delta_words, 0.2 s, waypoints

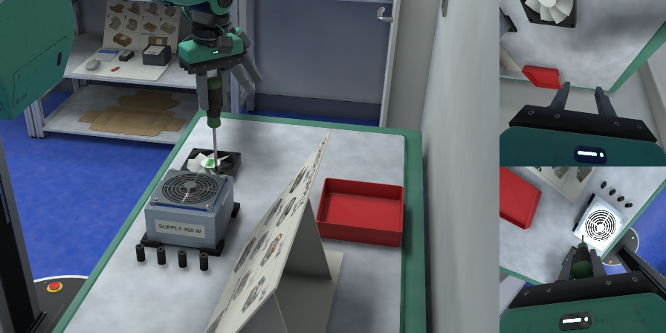R -72 521 1111, 1 100 0, -87 1 -49, 29. L 5 593 1361, 54 82 -17, 30 0 95, 50. Base. Camera 795, 0 52 86, 100 0 0

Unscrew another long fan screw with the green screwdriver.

R right 8 down 1 near 2 cw 22 close 29 L near 1 B500500500
